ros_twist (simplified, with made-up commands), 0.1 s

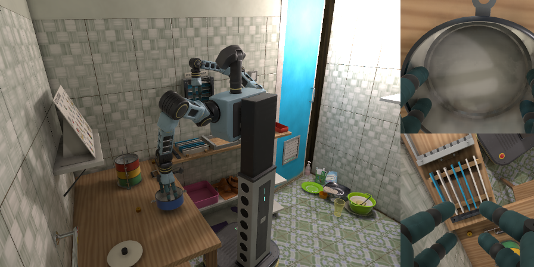R 404 -19 450, 0 0 -100, -80 60 1, 22, tips 19 -19 131, 19 19 131, -19 19 131, -19 -19 131. L 103 453 84, 0 0 -100, -97 24 0, 96, tips 18 66 131, 19 -46 133, -19 -47 133, -19 65 131. Base. Camera -806 987 817, 71 -60 -37, -66 -75 -5

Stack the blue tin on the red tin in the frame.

right_twist: {linear: {x: 0.000, y: 0.000, z: 0.000}, angular: {x: 0.00, y: 0.00, z: 0.00}}
right_gripper: {position: 0.022}
right_thumb: {thumb_x: 0.000, thumb_y: 0.000, thumb_z: 0.000}
right_index: {index_x: 0.000, index_y: 0.000, index_z: 0.000}
right_middle: {middle_x: 0.000, middle_y: 0.000, middle_z: 0.000}
right_ring: {ring_x: 0.000, ring_y: 0.000, ring_z: 0.000}
left_twist: {linear: {x: 0.175, y: -0.019, z: 0.148}, angular: {x: -0.01, y: 0.00, z: 0.60}}
left_gripper: {position: 0.112}
left_thumb: {thumb_x: 0.000, thumb_y: 0.000, thumb_z: 0.000}
left_index: {index_x: 0.000, index_y: 0.000, index_z: 0.000}
left_middle: {middle_x: 0.000, middle_y: 0.000, middle_z: 0.000}
left_ring: {ring_x: 0.000, ring_y: 0.000, ring_z: 0.000}
cmd_vel: {linear: {x: 0.000, y: 0.000}, angular: {z: 0.00}}
